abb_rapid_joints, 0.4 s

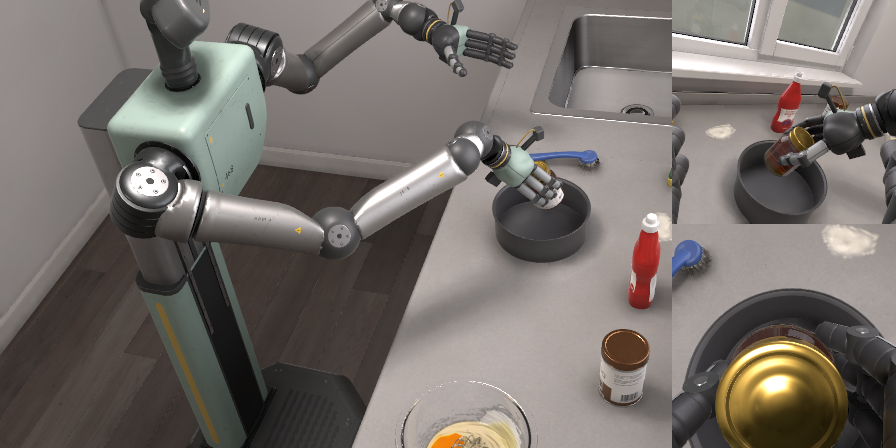R joints 60 -17 -49 52 -43 -53 152, 680 270 142, 50 42 -76, 64 -77 0, 61, tips 0 -41 145, 23 29 146, 0 38 147, -23 34 147. L joints -14 44 50 112 -62 18 158, 522 446 313, 84 -54 -9, -51 -83 22, 126, tips 0 76 145, 23 -74 147, 0 -74 147, -23 -74 147. Torso joints 829. Camera 927 -1144 1394, -35 65 -68, 93 34 -15
T_ROB_R: MoveAbsJ [60.4,-16.9,-49.1,52.3,-43.5,-52.6,151.7], vmax, fine, tool0;
T_ROB_R: g_MoveTo 61.3;
T_ROB_R: Set_thumb [0.0,-41.1,144.8];
T_ROB_R: Set_index [23.0,28.8,146.4];
T_ROB_R: Set_middle [0.0,37.8,146.7];
T_ROB_R: Set_ring [-23.0,33.6,146.9];
T_ROB_L: MoveAbsJ [-14.0,44.2,50.3,112.4,-61.6,17.9,158.2], vmax, fine, tool0;
T_ROB_L: g_MoveTo 126.1;
T_ROB_L: Set_thumb [0.0,75.8,144.9];
T_ROB_L: Set_index [23.0,-74.1,146.5];
T_ROB_L: Set_middle [0.0,-74.1,146.5];
T_ROB_L: Set_ring [-23.0,-74.1,146.5];
Set_torso [829.0];

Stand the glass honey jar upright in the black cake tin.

T_ROB_R: MoveAbsJ [61.1,-20.1,-47.5,44.6,-45.8,-54.4,150.0], vmax, fine, tool0;
T_ROB_R: g_MoveTo 46.5;
T_ROB_R: Set_thumb [0.0,-11.6,137.0];
T_ROB_R: Set_index [23.0,13.1,142.3];
T_ROB_R: Set_middle [0.0,22.8,144.4];
T_ROB_R: Set_ring [-23.0,17.4,143.6];
T_ROB_L: MoveAbsJ [-14.1,44.2,50.3,112.3,-61.6,18.0,158.2], vmax, fine, tool0;
